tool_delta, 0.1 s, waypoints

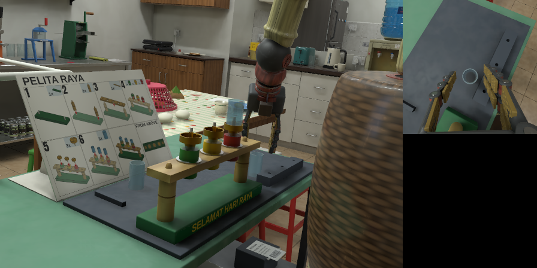R 187 298 1128, 4 89 45, 99 0 -10, 60. Camera 410, 2 25 97, 100 -9 0

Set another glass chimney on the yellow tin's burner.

R483499535
